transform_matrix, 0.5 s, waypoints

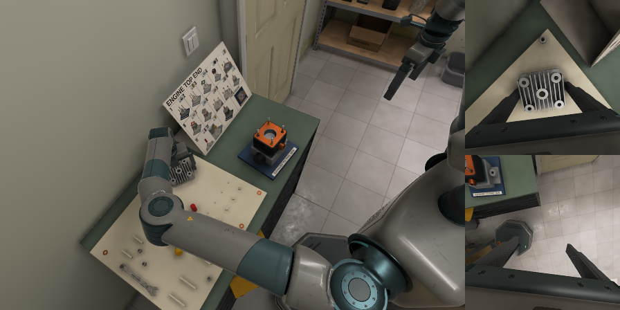R 354 -400 328, 0 0 -100, 0 -100 0, 128. L 742 326 22, 0 0 -100, -24 -97 0, 120. Base. Camera 168 412 988, 44 -27 -86, -62 -78 -6
right matrix: 1.000 0.000 -0.002 0.354 0.000 -1.000 0.000 -0.400 -0.002 0.000 -1.000 0.328; gripper: 0.128
left matrix: 0.972 -0.236 -0.001 0.742 -0.236 -0.972 -0.003 0.326 0.000 0.003 -1.000 0.022; gripper: 0.120
base: 0.000 0.000 0.000

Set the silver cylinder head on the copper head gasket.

right matrix: 1.000 0.000 -0.003 0.354 0.000 -1.000 0.001 -0.400 -0.003 -0.001 -1.000 0.328
left matrix: 0.972 -0.235 -0.003 0.742 -0.235 -0.972 -0.004 0.326 -0.002 0.004 -1.000 0.024; gripper: 0.093
